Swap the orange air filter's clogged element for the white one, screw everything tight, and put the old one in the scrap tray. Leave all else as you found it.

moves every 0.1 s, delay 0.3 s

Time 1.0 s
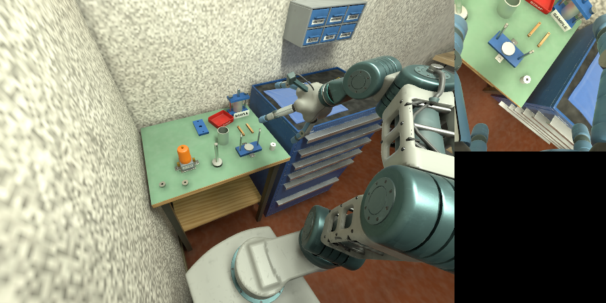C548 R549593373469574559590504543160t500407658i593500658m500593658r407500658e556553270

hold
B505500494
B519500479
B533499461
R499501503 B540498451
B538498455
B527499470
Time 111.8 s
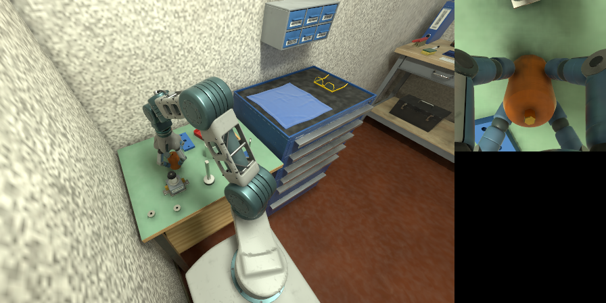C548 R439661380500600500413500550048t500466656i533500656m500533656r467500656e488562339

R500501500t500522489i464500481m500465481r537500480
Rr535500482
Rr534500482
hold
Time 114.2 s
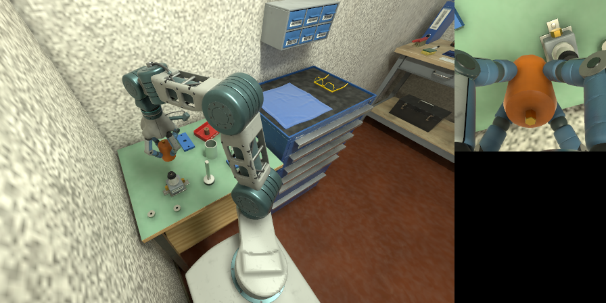C548 R443628363500600500460500408045t500468656i532500656m500531656r468500656e505554326

R504502481500458500500
R504506485499464500500
R503512488499473500500
R501519493500485500500
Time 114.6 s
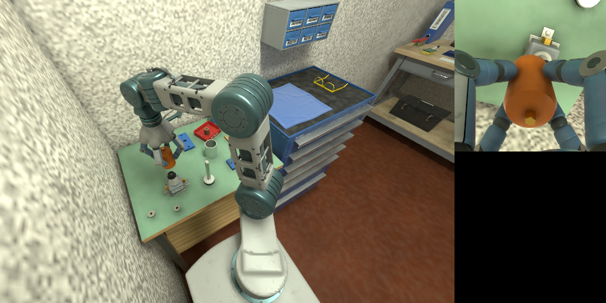C548 R444629355500600500524500403045t500468656i532500656m500531656r468500656e509553323

R500524497
R500526500
R501525500
R501521500
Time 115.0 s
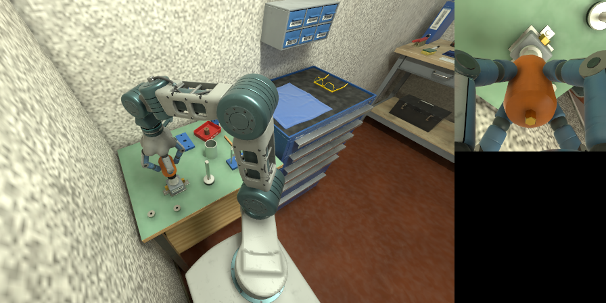C548 R445635350500600500555500416045t500468656i532500656m500531656r468500656e509553323

R500515500
R500508500
hold
hold
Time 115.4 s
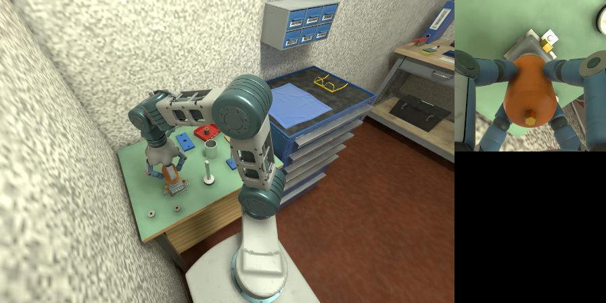C548 R446645350500600500554500416045t500468656i532500656m500531656r468500656e507554324

hold
R500501500
R500502500499500500500i466501481m500466481r533501482
R500503500
R500503500i466501481r533501482
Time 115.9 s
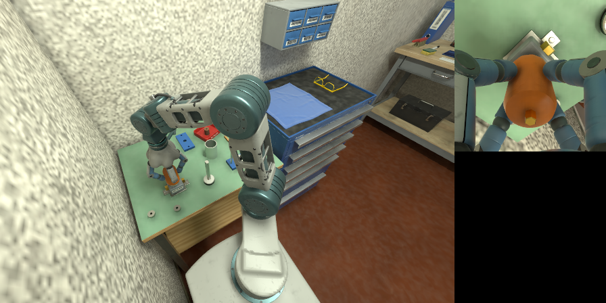C548 R445647350500600500554500416045t500468656i532500656m500531656r468500656e507554324

R501504500t500519492i466501482r533501483
R501504500i466501482r533501483
R500504500i466501481r533501482
R500504500i466501481r533501482
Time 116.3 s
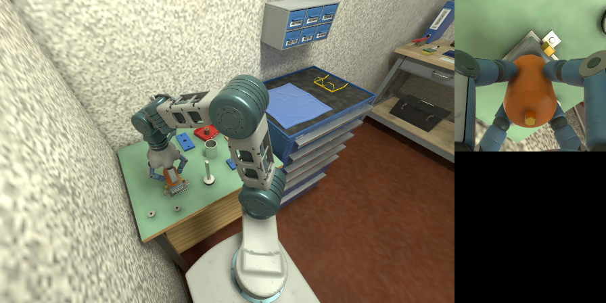C548 R445648350500600499554499416045t500468656i532500656m500531656r468500656e506554324

R499504500i466501481r533501482
R500500500i466501482r533501483
Ri466501482r533501483
R499500500i466501482r533501483
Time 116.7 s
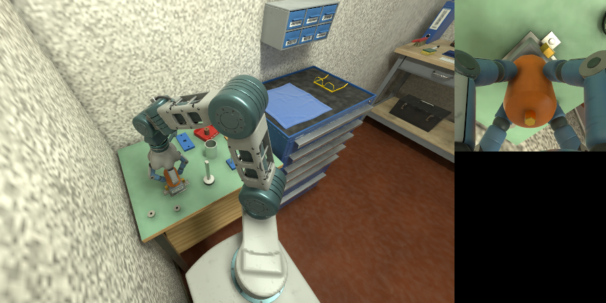C548 R446650350500600499554499416045t500468656i532500656m500531656r468500656e505554325

Ri466501482r533501483
Ri466501482r533501483
Ri466501482r533501483
Ri466501482r533501483
R499500500500509500500i466501482r533501483
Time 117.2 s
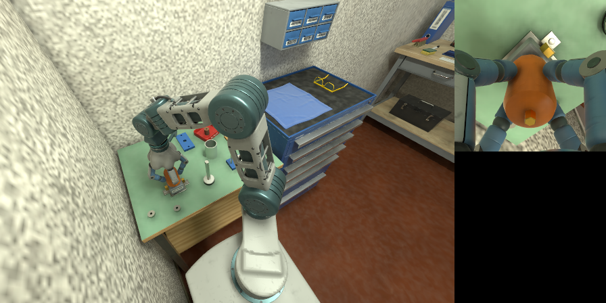C548 R446649350500600499554499416045t500468656i532500656m500531656r468500656e506554325

R499501500500523500500i466501482r533501483
R499501500500537500500i466501482r533501483
R499501500499548500500i466501482r533501483
R499501500499554500500i466501482r533501483
R499501500500556500500i466501482r533502483
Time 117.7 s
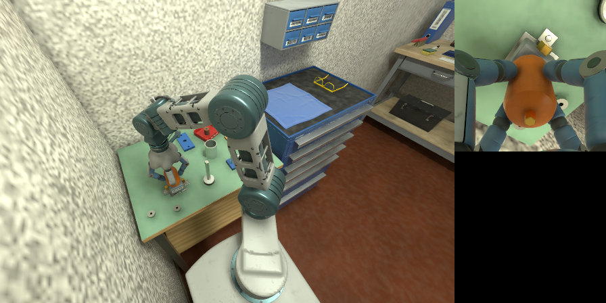C548 R446649350500600499526499404045t500468656i532500656m500531656r468500656e505554324

R499501500500556500500i466502482r533502483
R499501500500555500500i466502481r533502483
R499501501500555500500i466502482r533502483
R499501501500555500500i466502482r533502483
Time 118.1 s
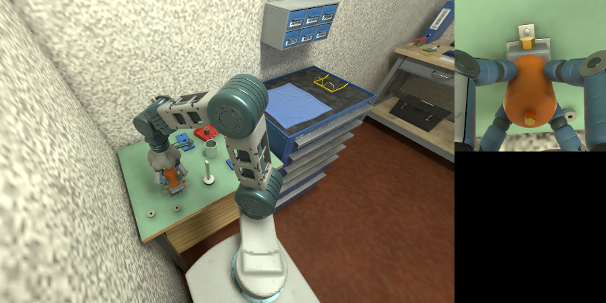C548 R446649350499600499449499414045t500468656i532500656m500531656r468500656e505553324

R499501501500555500500i466502482r533502483
R499501501500556500500i466502481r533502483
R499501501500556500500i466502481r533502483
R499501501500556500500i466502481r533502483
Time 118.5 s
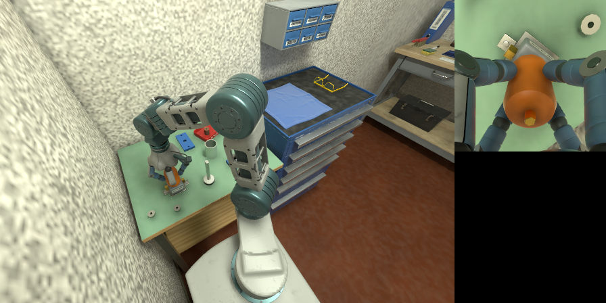C548 R445650350499600500403499478045t500468656i532500656m500531656r468500656e504553323

R500501501500555500500i466502482r533502483e500500500
R500501500500555500500i466502482r533502483
R500501500500555501500i466502482r533502483
R500501500500555500500i466502481r533502483
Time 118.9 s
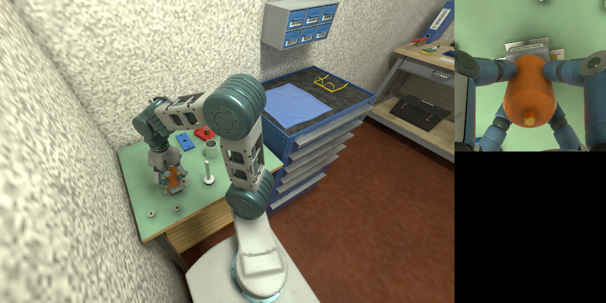C548 R446650351500600501417499556045t500467656i532500656m500531656r468500656e504552322

R500501500500555500500i466502481r533502483
R500501500500555500500i466502481r533502483
R500501500500555500500i466502481r533502483
R500501500500555500500i466502481r533502483
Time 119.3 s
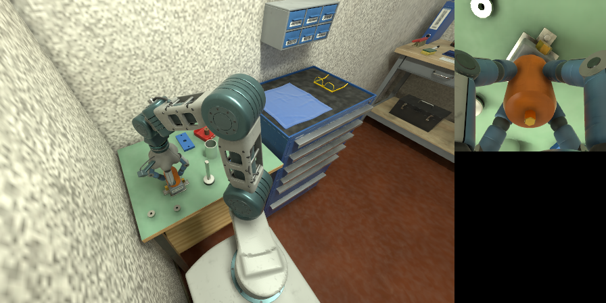C548 R446650351500600501484499599045t500468656i532500656m500531656r468500656e503552321

R500501500500555500500i466502481r533502483
R500501500500555500500i466502481r533502483
R499501500500555499500i466502481r533502483e496500498
R499501500500555499500i466502481r533502483
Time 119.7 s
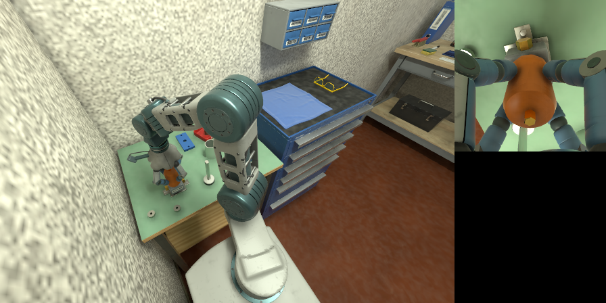C548 R446650351501600500561499579045t500468656i532500656m500531656r468500656e501551319

R499501500500548500500i466502481r533502483
R499501500501539500500t500517493i469502484m500469484r530502485
R499501500501524500500t500508497i485501494m500485494r514501495
Rt500499500i501500500m500501500r499500500
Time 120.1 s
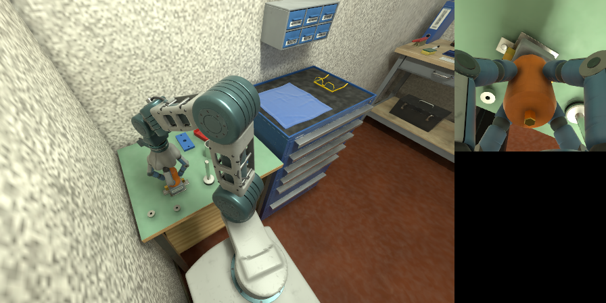C548 R446650350501600499599499513045t500468656i532500656m500531656r468500656e500551317

Rt500497500i503500500m500503500r497500500
Rt500497500i503500500m500503500r497500500
R500501500500496500500
R500500500500493500500r499500500
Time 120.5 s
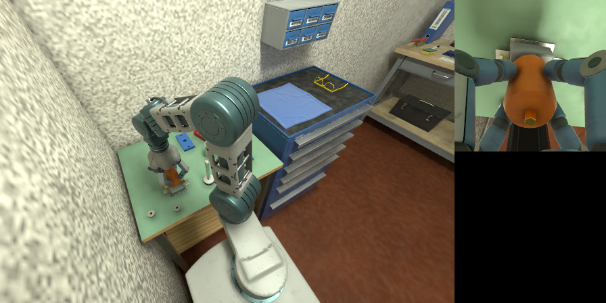C548 R446650350501600500600499492049t500466656i534500656m500534657r466500657e499551316

R500500500500486500500
R500500500500476500500
R500500500500464500500
R500499500500455500500
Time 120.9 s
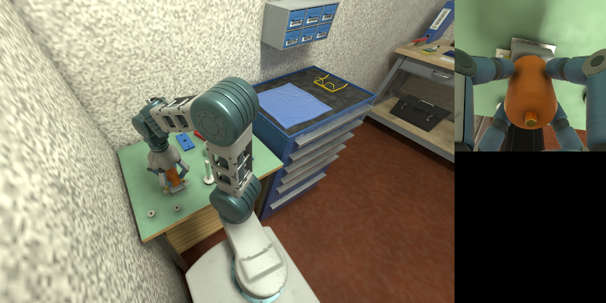C548 R446650350501600500600499503053t500464656i536500656m500535657r465500656e499551317

R500500500500450500500t500499500i501500500m500502500r498500500
R500500500499448500500
R501500500499448500500i502500500
R501500500500448500500t500498501i502500501m500502501r498500501
